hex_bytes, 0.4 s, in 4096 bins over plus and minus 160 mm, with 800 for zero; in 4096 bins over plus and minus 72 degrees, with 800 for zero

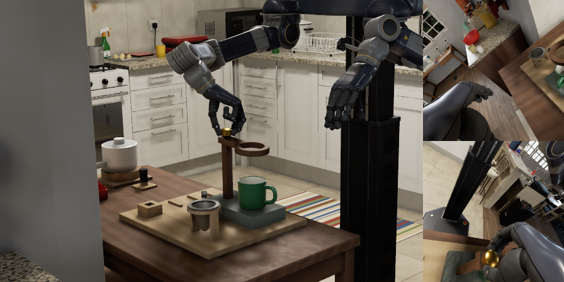R 25 429 1872, 0 100 0, 97 0 23, 22, tips 16 28 124, 23 65 125, 6 65 125, -10 42 56, -22 41 51. L 312 365 1668, 0 100 0, 77 0 63, 96, tips 15 12 123, 21 -106 124, 4 -106 125, -13 -107 122, -28 -104 102. Base. Camera 1525, -1 24 97, 100 3 0

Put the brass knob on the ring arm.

7FF8068067FD7FCA45ED27F57DE8088008008007F68127FD800800800800800800800800800800800800000800800800800800800800800800800800800800800800800800800
